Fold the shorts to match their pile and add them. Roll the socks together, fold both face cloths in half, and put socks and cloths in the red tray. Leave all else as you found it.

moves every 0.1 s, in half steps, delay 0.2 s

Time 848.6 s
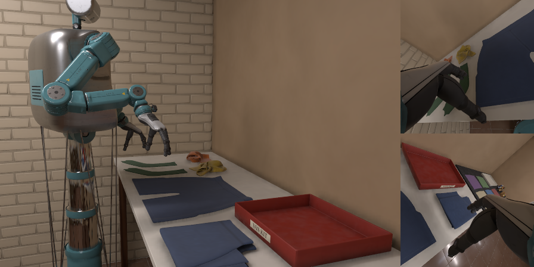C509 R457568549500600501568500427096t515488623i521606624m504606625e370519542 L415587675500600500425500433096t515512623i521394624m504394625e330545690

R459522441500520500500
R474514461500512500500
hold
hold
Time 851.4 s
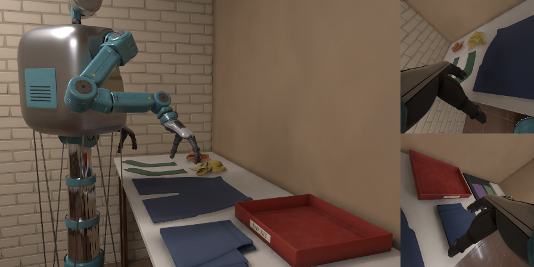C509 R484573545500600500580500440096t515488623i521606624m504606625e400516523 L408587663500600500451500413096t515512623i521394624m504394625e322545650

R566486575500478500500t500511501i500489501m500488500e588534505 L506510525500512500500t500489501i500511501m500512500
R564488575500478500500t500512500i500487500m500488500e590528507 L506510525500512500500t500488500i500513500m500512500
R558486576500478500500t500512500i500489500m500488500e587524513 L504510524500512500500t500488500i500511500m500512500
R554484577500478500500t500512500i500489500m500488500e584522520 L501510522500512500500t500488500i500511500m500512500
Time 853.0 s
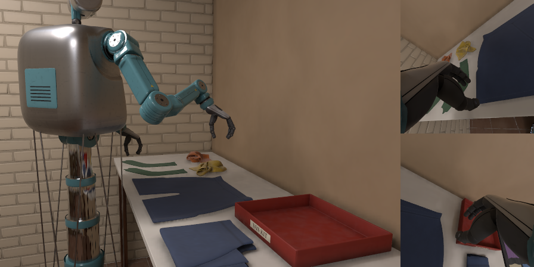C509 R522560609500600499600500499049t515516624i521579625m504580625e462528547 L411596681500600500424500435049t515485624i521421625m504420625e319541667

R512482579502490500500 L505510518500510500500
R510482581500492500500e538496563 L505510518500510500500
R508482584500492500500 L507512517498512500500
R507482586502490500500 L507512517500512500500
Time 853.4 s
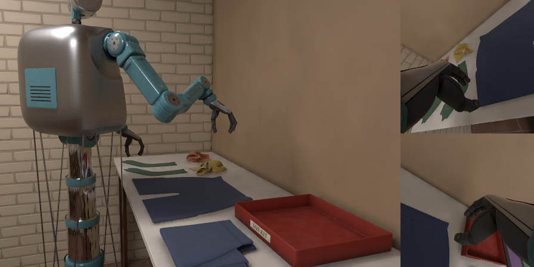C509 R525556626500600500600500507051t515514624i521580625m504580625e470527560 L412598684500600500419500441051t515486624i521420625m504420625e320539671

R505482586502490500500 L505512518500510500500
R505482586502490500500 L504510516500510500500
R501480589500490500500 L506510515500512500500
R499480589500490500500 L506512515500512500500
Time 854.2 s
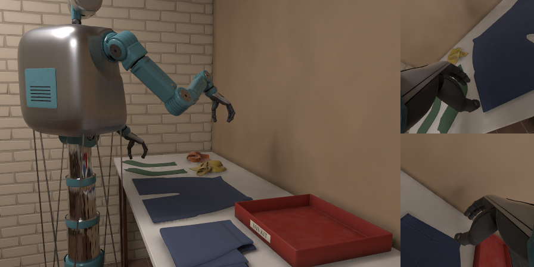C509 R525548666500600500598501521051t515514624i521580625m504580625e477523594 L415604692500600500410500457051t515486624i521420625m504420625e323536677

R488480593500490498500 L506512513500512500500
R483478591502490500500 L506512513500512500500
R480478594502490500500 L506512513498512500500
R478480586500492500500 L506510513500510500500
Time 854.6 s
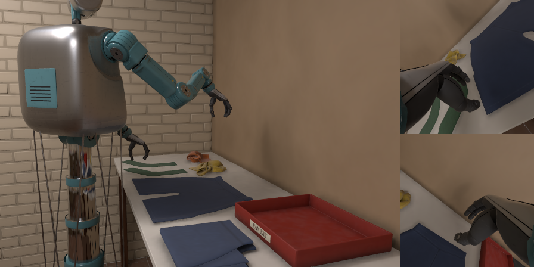C509 R523544684500600500596500528051t515514624i521580625m504580625e475517611 L416606694500600500407500464051t515486624i521420625m504420625e325534680

R486488555 L503506508500506500500
R495496519502498500500
hold
hold
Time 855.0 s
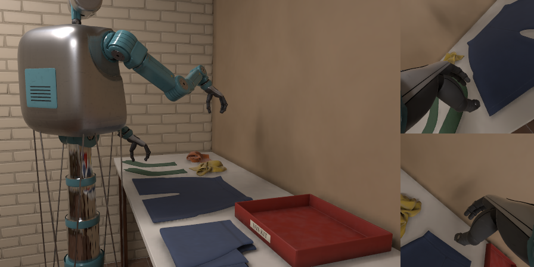C509 R520541696500600500595500531051t515514624i521580625m504580625e472511621 L417607696500600500405500469051t515486624i521420625m504420625e327532682

hold
hold
R500500500 L500500502
hold
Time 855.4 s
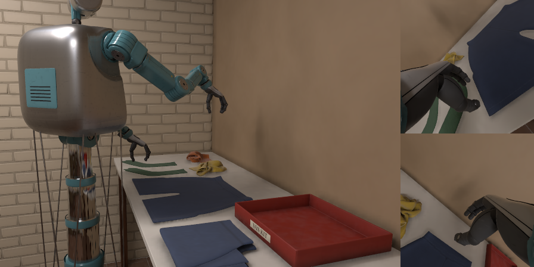C509 R520541696500600500595500532051t515514624i521580625m504580625e472512621 L417607696500600500405500469051t515486624i521420625m504420625e327532682

L500500500
hold
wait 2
R500504500
R500508500e500506500 Le497502507
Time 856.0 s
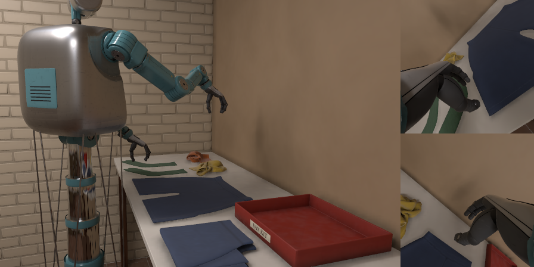C509 R520541696500600500595500531051t515514624i521580625m504580625e472512621 L417607696500600500405500469051t515486624i521420625m504420625e327532682

R500510500e498512502
R500512500e496518503 Le495512507
R500516500e496520503 L500498502e493514507
R500522500e496524503 Le491518507
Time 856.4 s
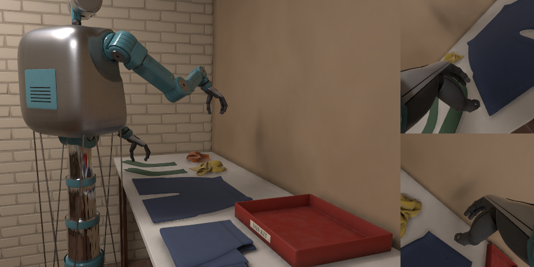C509 R520543696500600500595500531051t515514624i521580625m504580625e472514621 L417607696500600500405500469051t515486624i521420625m504420625e326533683

R500524500e496526503 Le491520509
R498526502e496530503 Le491522509
R498528502e496532503 Le492524511
R500532500e498536502 Le492526511
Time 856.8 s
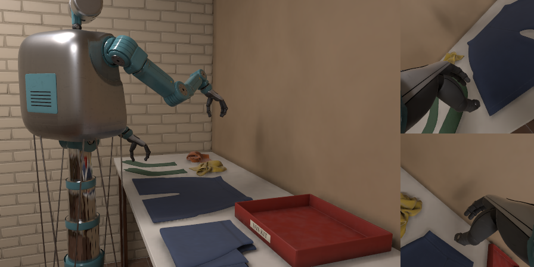C509 R520548696500600500595500531051t515514624i521580625m504580625e471520622 L417607696500600500405500469051t515486624i521420625m504420625e325538685

R500536500e498538502 L500498500e492528513
R500538500e498542502 Le492530513
R500538500e498544502 Le492530513
R502540500e498544502 Le494532515
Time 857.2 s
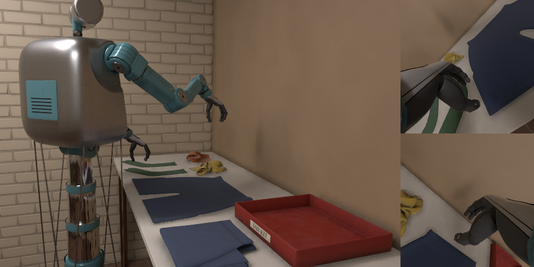C509 R520556696500600500595500531051t515514624i521580625m504580625e471528622 L417607696500600500405500469051t515486624i521420625m504420625e323543687

R500542500e497546505 Le494532515
R500544500e496548503 Le496532515
R500544500e498548502 Le496532515
R500546500e498548502 Le498532514
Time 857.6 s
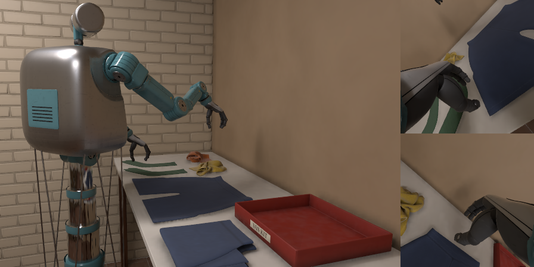C509 R520564696500600500595500531051t515514624i521580625m504580625e470538623 L417607696500600500405500469051t515486624i521420625m504420625e321550690

R500548500e496548503 Le498532514
R500548500e496548503 Le500532514
R500544500e498546502 Le500532514
R500540500e501546504 Le500530516
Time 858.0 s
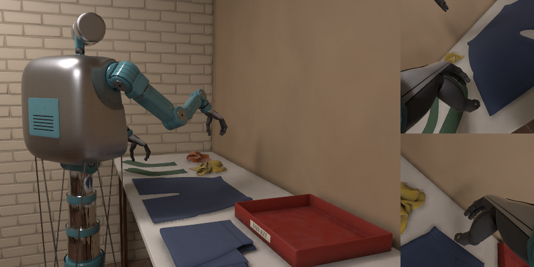C509 R520575696500600500595500531051t515514624i521580625m504580625e470548623 L417607696500600500405500469051t515486624i521420625m504420625e321557693

R500540500e501546504 Le502530516
R500540500e501546504 Le504532516
R500540500e501546504 Le504532516
R500542500e501548504 Le506532515
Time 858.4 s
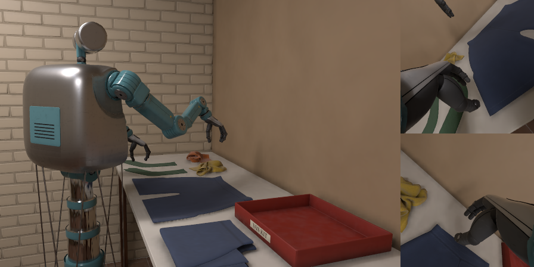C509 R520583696500600500595500531051t515514624i521580625m504580625e470558623 L417607696500600500405500469051t515486624i521420625m504420625e321564696

R500542500e499548504 Le507532517
R500540500e499548504 Le507532517
R500538500e501548504 Le509532517
R500538500e501548506 Le509532517
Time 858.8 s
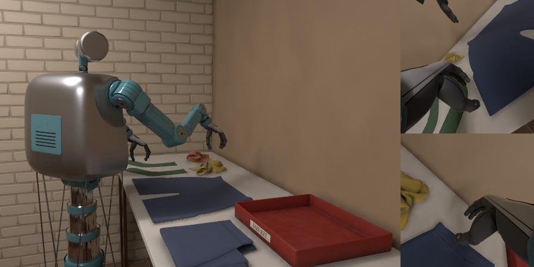C509 R520592696500600500595500531051t515514624i521580625m504580625e469569624 L417607696500600500405500469051t515486624i521420625m504420625e322571700

R500534500e501546506 L500502500e511530519
R500532500e501544508 Le511530519
R500528500e501540506 Le510526515
R500526500e499532504 Le510522513
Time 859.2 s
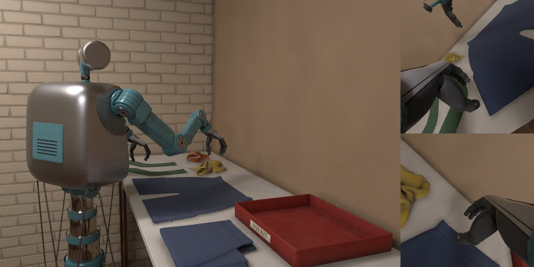C509 R520600696500600500595500531051t515514624i521580625m504580625e470579625 L417607696500600500405500469051t515486624i521420625m504420625e324577703

R500522500e499528504 Le507516509
R500522500e499524504 Le507514509
R500518500e499520504 L500502500e507514507
R500514500e496518503 Le505512505
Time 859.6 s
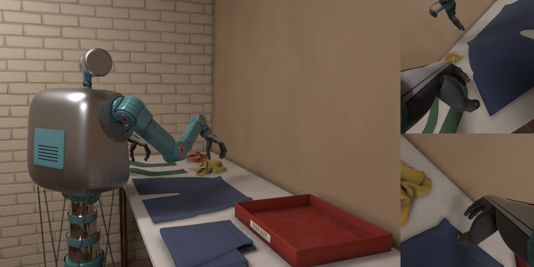C509 R520605696500600500595500531051t515514624i521580625m504580625e469585626 L417607696500600500405500469051t515486624i521420625m504420625e326581706

R500510500e496512503
Re496508503
R500504500
R500502500
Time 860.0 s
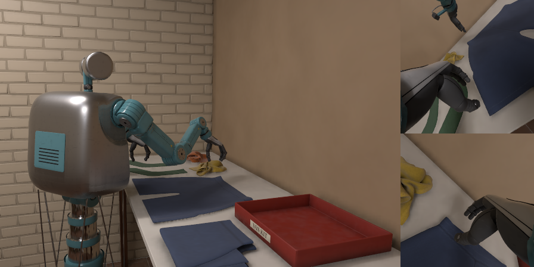C509 R520607696500600500595500531051t515514624i521580625m504580625e469588627 L417607696500600500405500469051t515486624i521420625m504420625e327583707

hold
hold
R499524504 L500524500
R497546507 L500548502
R497558509 L498558502
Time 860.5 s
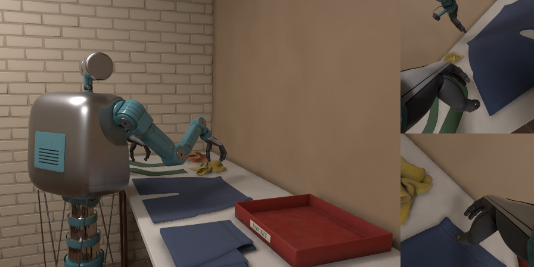C509 R520608696500600500595500531051t515514624i521580625m504580625e468589627 L417608696500600500405500469051t515486624i521420625m504420625e327584706

R498556510 L498556502
R498556510e499508492 L498556502
R497556509e506504489 L499556504
R499554506e503504491 L498556502
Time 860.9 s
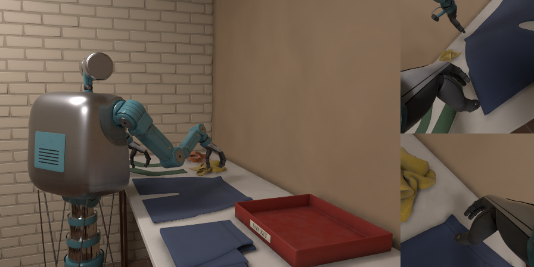C509 R519619698500600500595500531051t515514624i521580625m504580625e467591626 L417619696500600500405500469051t515486624i521420625m504420625e323588703

R497550509 L498550502
R497532507 L498532502
R498512502 L500512500
hold
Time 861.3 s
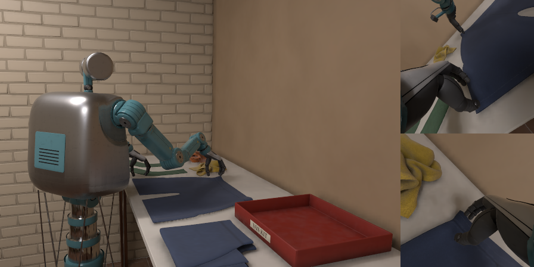C509 R519631700500600500595500531051t515514624i521580625m504580625e466592625 L416631697500600500405500469051t515486624i521420625m504420625e321591700

hold
hold
hold
hold
L502498500
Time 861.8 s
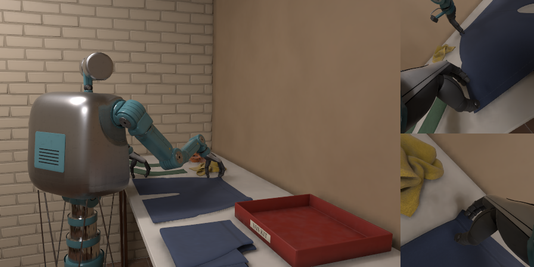C509 R519631700500600500595500531051t515514624i521580625m504580625e466592625 L417631697500600500405500469051t515486624i521420625m504420625e321591700

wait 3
R500502500 L500502500
R500504500 L500506500
R500506500 L500508500
R500508500 L500506500
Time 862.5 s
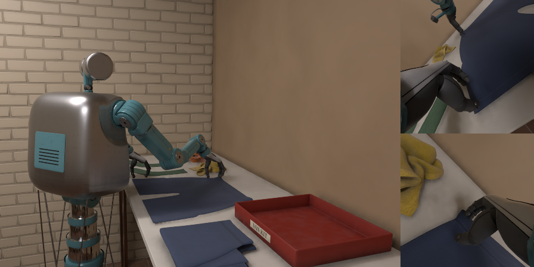C509 R519631700500600500595500531051t515514624i521580625m504580625e466592625 L417631697500600500405500469051t515486624i521420625m504420625e322591700

R500508500 L500506500
R500508500 L500508500
R500508500 L500508500
R500508500 L500506500
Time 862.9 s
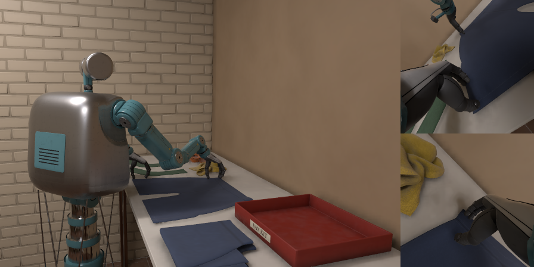C509 R519632700500600500595500531051t515514624i521580625m504580625e466592625 L417632697500600500405500469051t515486624i521420625m504420625e322592699

R500506500 L500506500
R500506500 L500506500
R500508500 L500506500
R500508500 L500508500
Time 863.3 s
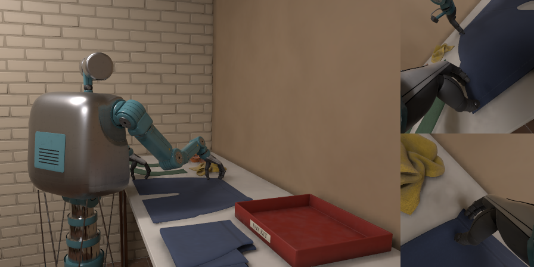C509 R519634700500600500595500531051t515514624i521580625m504580625e466592625 L417634697500600500405500469051t515486624i521420625m504420625e321592699

R500508500
R500508500498500500500i500501500 Lt500500501
Rm500501501 Li500499501
hold
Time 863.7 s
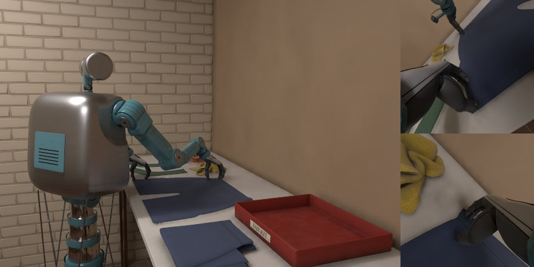C509 R519634700501600500595499531051t515513624i521580625m504580625e466592625 L417634697500600500405500469051t515487624i521420625m504420625e321592699

Lt500501500
Rt500505500i500495500m500495500 Lt500495500i500505500m500505501
hold
Rt500505500i500495500 Li500506500m500505500
R500510498t500505500i500495500m500495500 Lt500495500i500506500m500506500
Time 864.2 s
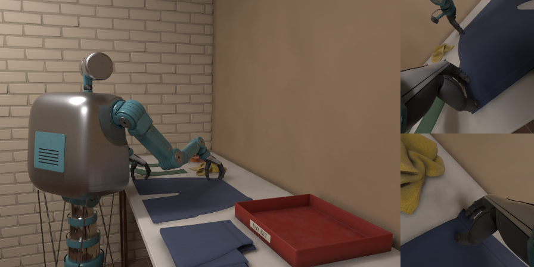C509 R519634700501600500595499531047t515515624i521577625m504577625e466592625 L417634697500600500405500469047t515485625i521423626m504423626e322592699

Ri500495500m500495500 L498506500t500495500i500506500m500506500
Ri500495500 Li500507500m500506500
R500508498t500505500i500495500m500496500 L498508500t500494499i500508499m500506499
Ri500495500m500496500 Li500508499m500506499
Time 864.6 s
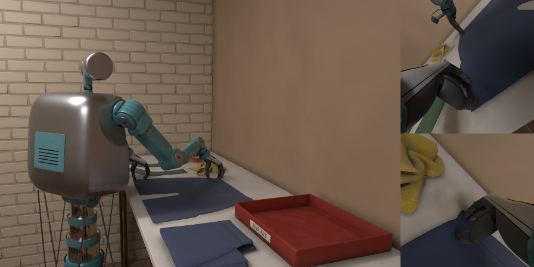C509 R519634700501600500595499532041t515516625i521572625m504572625e466592625 L417634697500600500405500469038t515482625i521427626m504429626e322592699

Rt500506500i500495500m500496500 Lt500494500i500508500m500506500
R500510498t500506500i500495500m500496500 L498506500m500505500
Rt500506500i500495500m500496501 Lt500496500i500502499m500505500
Rt500507500i500494500m500496501 Lt500495500m500505500
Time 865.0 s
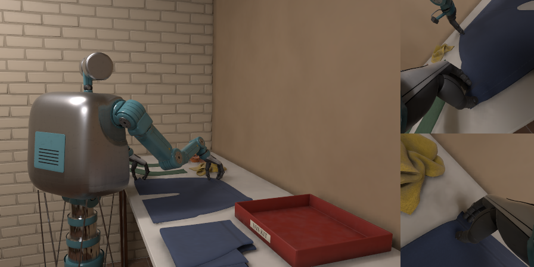C509 R519634700501600500595499531033t515519625i521567626m504567625e466592625 L417634697501600500405501469027t515476625i521432627m504437625e322592699

Rt500502499i500494500m500495500 L498508500t500494500m500505500
R500510500i500494500m500494500 L498508500m500505500
Ri500493500m500494500 Lt500494500m500506500
Ri500493500m500495500 Lt500493499i500499500m500506499
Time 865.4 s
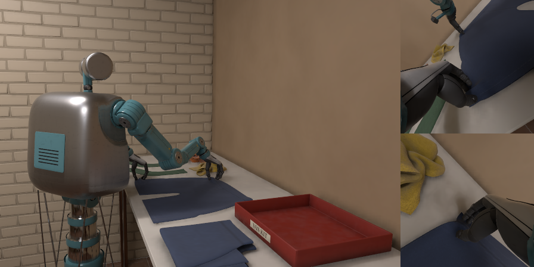C509 R519634700501600500595499531027t515521625i521562626m504563625e466592625 L417634697500600500405500469021t515473625i521433625m504441626e322592699

Ri500493499m500494500 Lt500493499m500506499
R498510498i500492499m500495500 Lt500493499m500502499
Ri500493499m500495500 Lt500495500
Ri500494499m500495500 Lt501490497i500506499m500505498
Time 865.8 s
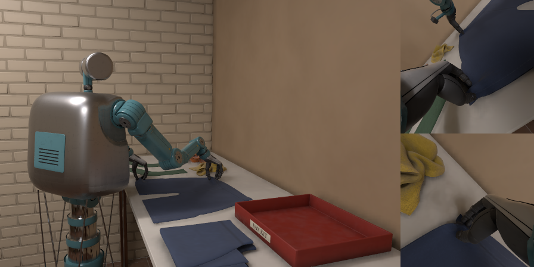C509 R519634700501600500595499531020t515520624i521554626m504556625e466592625 L417634697500600500405500469014t515467624i521432625m504444626e322592699

Ri500494499m500495500 Lt502480492i499513496m500509496
Rm500495500 Lt504473487i499519494m500512495
Rm500495500 Lt503478489
Rt501510499i499497499m500499499 Lt503481491
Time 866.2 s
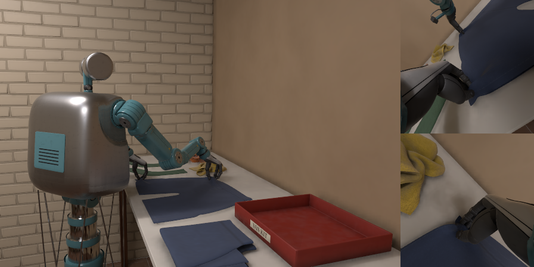C509 R519634700501600500595499531014t515520624i521548625m504549625e466592625 L417634697500600500405500469000t516457621i521442623m503447625e322592699

Rt502522496i499490496m500496498 L498506500t502480491m502510495
Rt503532491i498484492m501493496 Li500511496m502510495
Rt503533489i497483491m501491496 L498508500t502480490i499512496
Rt503532489m501491496 Lm500511495
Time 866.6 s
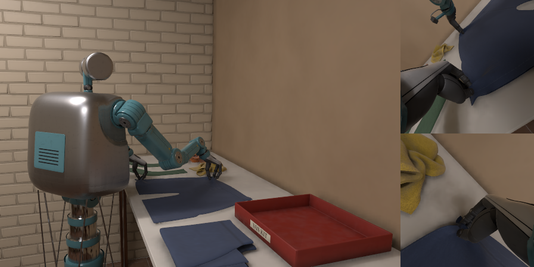C509 R518634700500600500595500532003t515527624i521543623m505546624e466592625 L417634697501600500405501469000t517456622i521441623m504447625e321592699

Lt502480490
R504508499t504531489m500492496 Lt502479490i500513495m501511495
Rt504532488
Rt504533488 Lm502510495
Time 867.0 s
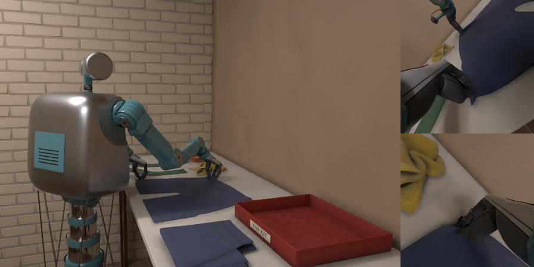C509 R518634700500600500595500532001t515528624i521543623m503544623e465592625 L417634697501600500405501469000t516456622i520441623m503449625e321592699

Lm501511495
hold
Li499514495
R504506499 L498510500t501478490
hold
L498508500m502510495
Li499515494
Lt501478489m501511494
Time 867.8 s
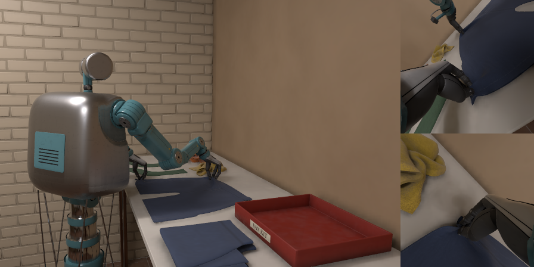C509 R518634700500600500595500532000t515528624i521543623m504544624e466592625 L417634697501600500405501469000t517456622i522441624m504450625e321592699

hold
hold
hold
Lt501478489
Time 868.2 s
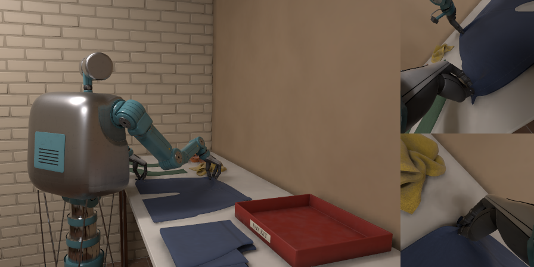C509 R518634700500600500595500532000t515528624i521543623m504544624e466592625 L417634697501600500405501469000t518456622i522441624m503453624e321592699

R504502497 L498502498
R505492495 L499490494
R507482493 L499478492500498502500
R505474493 L501470492500498502500m502508496
R505474493502500500500 L501468492
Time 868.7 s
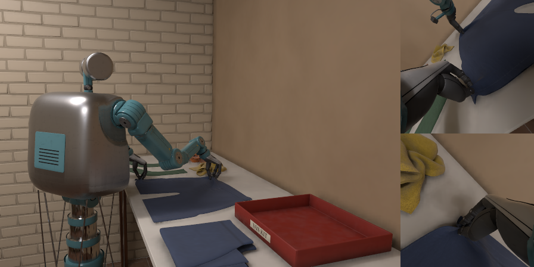C509 R519632699500600500595500532000t515529624i521543623m504544624e466592624 L417632696500600500405500468000t518456622i522441624m503453624e322592699

R505476493504500499500 L503470491
R505476491506500501500 L503470491t500477489m500509495
R505476491506500501500 L503470491
R505476493506500501500 L503470491
